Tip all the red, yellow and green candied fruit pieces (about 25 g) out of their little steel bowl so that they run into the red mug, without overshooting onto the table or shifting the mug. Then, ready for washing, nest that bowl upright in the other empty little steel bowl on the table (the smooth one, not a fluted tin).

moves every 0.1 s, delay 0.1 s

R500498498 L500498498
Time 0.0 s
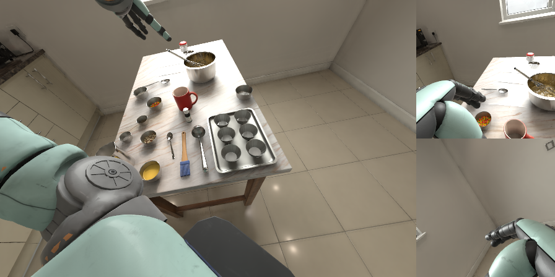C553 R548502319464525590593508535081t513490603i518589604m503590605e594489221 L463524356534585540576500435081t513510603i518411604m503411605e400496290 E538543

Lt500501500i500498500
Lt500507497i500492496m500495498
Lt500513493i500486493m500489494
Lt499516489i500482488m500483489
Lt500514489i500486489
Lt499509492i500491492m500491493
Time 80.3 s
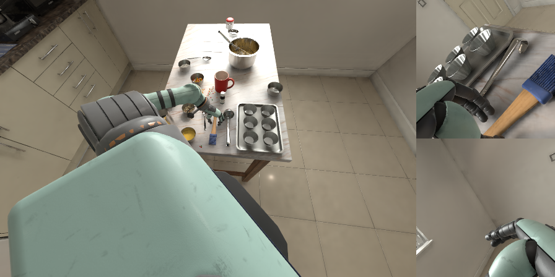C562 R584504321488525596599508511081t513490603i518589604m503590605e601498213 L501649355499600496401500513028t513481604i520440605m505440605e417588328 E552560

L500500499
hold
Lt500498500i500502500m500502500
Lt500492500i500508500m500508500
Lt500495500i500505500m500505500
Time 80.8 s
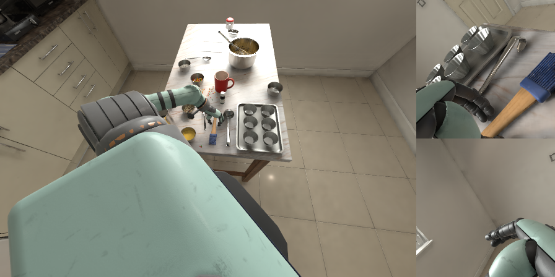C562 R584504322488525596599508511081t513490603i518589604m503590605e601498213 L501650355499600496401500513027t513481604i520441605m505441605e417588328 E552560

Lt500494499m500502499
Lt501488497i499505498m500505498
Lt502482494i499508497m500508497
hold
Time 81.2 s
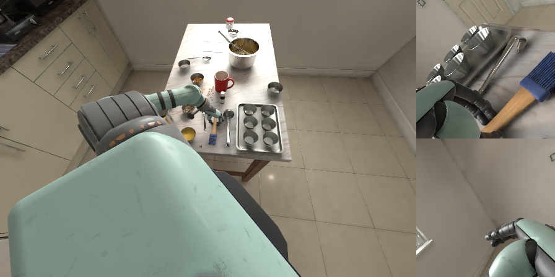C562 R584504322488525596599508511081t513490603i518589604m503590605e601498213 L501650355499600496401500513014t513473603i520446605m505446604e417588328 E552560

Lt501486495i499508498
Lm499507498
hold
Lt501486495i499509497m499508497
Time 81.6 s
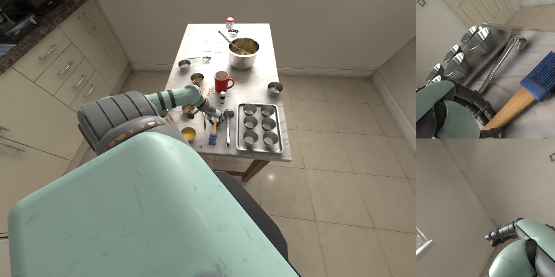C562 R584504321488525596599508511081t513490603i518589604m503590605e601498213 L501650355499600496401500513011t513471603i520447605m505447604e417588328 E552560

L500498499
L500494499
L499489499
L499480500t502485495e496492503
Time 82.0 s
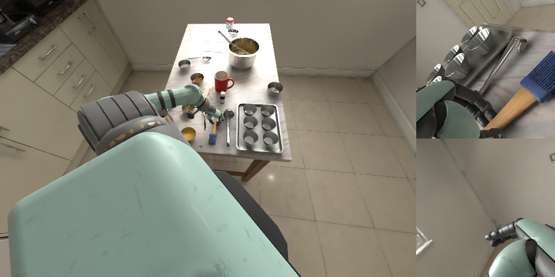C562 R584504321488525596599508511081t513490603i518589604m503590605e601498213 L501649355499600496401500513009t513471603i520449604m505449604e417588329 E552560

L499472502501500499500t501493498i499503499m500503499
L499464506504500499500
L497460510508500498500t501498500i500502500m500501501
L496463513513501497500t499509504i501498502m501498503
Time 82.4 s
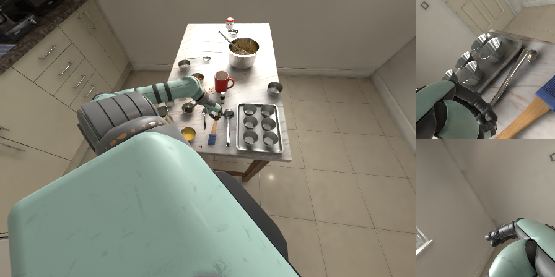C562 R584504321488525596599508511081t513490603i518589604m503590605e601498213 L501635358500600501401500513000t513461600i519453603m505454602e412579331 E552560

L496468516516501497500t500504502i500497501m501498501
L495472519517500497500t499507503i500498502m501498502e493495494
L496478519516500497500i500500501m500499501
L498488510
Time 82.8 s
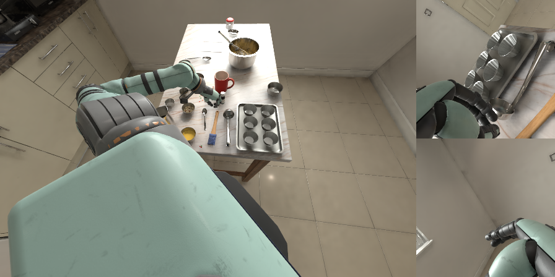C562 R584504321488525596599508511081t513490603i518589604m503590605e601498213 L499622367505597525401502514004t513468604i520450605m506452605e409576329 E552560

hold
hold
L500498499
Lt500505501i500494501m500502498
Lt500517503i499481503m499511488
